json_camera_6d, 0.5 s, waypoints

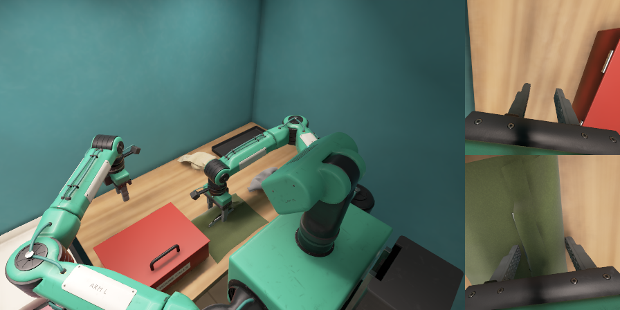R -60 224 1064, -4 79 61, -68 -46 56, 74. L -390 138 964, -3 79 61, 69 46 -55, 40. Base. Camera 841, 3 -79 -61
{"right": {"position": [-0.060, 0.224, 1.064], "rotation": [-0.729, 0.396, -0.559, -0.684, -0.464, 0.563], "gripper": 0.074}, "left": {"position": [-0.390, 0.138, 0.964], "rotation": [0.718, -0.409, 0.563, 0.695, 0.458, -0.554], "gripper": 0.040}, "base": [0.000, 0.000, 0.000]}

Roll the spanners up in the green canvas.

{"right": {"position": [-0.065, 0.221, 1.067], "rotation": [-0.729, 0.398, -0.557, -0.684, -0.468, 0.560], "gripper": 0.062}, "left": {"position": [-0.390, 0.138, 0.964], "rotation": [0.718, -0.408, 0.564, 0.695, 0.458, -0.554], "gripper": 0.040}, "base": [0.000, 0.000, 0.000]}
